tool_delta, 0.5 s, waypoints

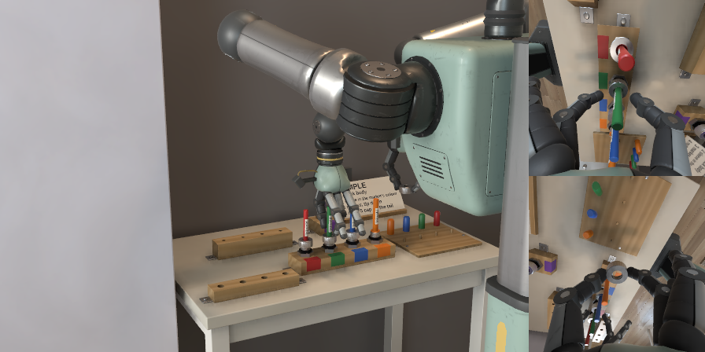R 331 487 1653, 3 100 -1, 74 -3 -67, 26, tips 0 -23 145, 23 80 144, 0 21 146, -23 85 142. L 142 554 1563, 1 100 -3, -40 3 91, 39, tips 0 29 145, 23 -102 129, 0 -27 146, -23 -102 129. Base. Camera 647, 0 27 96, 100 2 0

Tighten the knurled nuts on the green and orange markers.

R428472451500499501485t500511496i500499500m500483494r500496502 L502501503499500500501t500500500i500500500m500500500r500501501 B500500500
